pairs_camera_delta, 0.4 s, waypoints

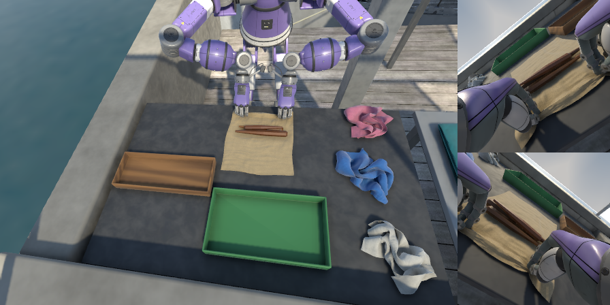R 75 -179 1083, 10 55 83, -17 83 -53, 0, tips 14 50 120, 21 55 125, 5 55 124, -13 52 122. L 233 -167 1057, 10 55 83, 17 -83 53, 0, tips 15 -45 122, 21 -57 125, 5 -54 123, -13 -52 122. Base. Camera 1647, -11 -52 -85

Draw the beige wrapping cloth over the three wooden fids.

R: position x=-7 y=-4 z=-34 rotation rx=+5.5 ry=+0.3 rz=-0.8 thumb thumb_x=+4 thumb_y=+16 thumb_z=-8 index index_x=-1 index_y=-14 index_z=-6 middle middle_x=+0 middle_y=-6 middle_z=-3 ring ring_x=+0 ring_y=+0 ring_z=+0 | L: position x=-6 y=-3 z=-35 rotation rx=+5.2 ry=+0.6 rz=-1.0 thumb thumb_x=+3 thumb_y=-19 thumb_z=-9 index index_x=-1 index_y=+15 index_z=-6 middle middle_x=+0 middle_y=+4 middle_z=-2 ring ring_x=+0 ring_y=+0 ring_z=+0
